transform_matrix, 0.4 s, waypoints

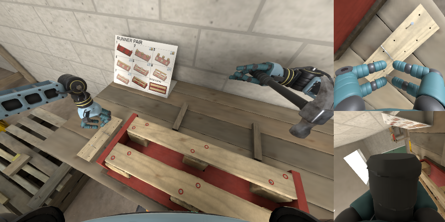R 542 -278 259, 22 98 3, -31 10 -95, 0, tips 18 24 127, 19 33 141, -19 9 139, -19 -10 139. L 441 314 29, -14 -8 -99, -36 93 -3, 9, tips 19 13 109, 19 -13 109, -19 -12 109, -19 12 109. Base. Head 0 50. Camera 131 -1 516, 63 0 -77, 0 -100 0
right matrix: 0.927 -0.305 0.219 0.542 -0.198 0.097 0.975 -0.278 -0.319 -0.947 0.030 0.259; gripper: 0.000; thumb: 0.018 0.024 0.127; index: 0.019 0.033 0.141; middle: -0.019 0.009 0.139; ring: -0.019 -0.010 0.139
left matrix: -0.921 -0.363 -0.141 0.441 -0.354 0.931 -0.085 0.314 0.162 -0.028 -0.986 0.029; gripper: 0.009; thumb: 0.019 0.013 0.109; index: 0.019 -0.013 0.109; middle: -0.019 -0.012 0.109; ring: -0.019 0.012 0.109
base: 0.000 0.000 0.000
head: 0.002 0.880

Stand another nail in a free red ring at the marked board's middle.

right matrix: 0.913 -0.343 0.220 0.542 -0.200 0.092 0.975 -0.278 -0.355 -0.935 0.015 0.260; thumb: 0.019 0.056 0.090; index: 0.019 -0.025 0.123; middle: -0.020 0.001 0.138
left matrix: -0.998 -0.059 -0.021 0.422 -0.059 0.998 -0.011 0.302 0.022 -0.010 -1.000 0.030; gripper: 0.010; ring: -0.019 0.012 0.108
head: 0.000 0.881
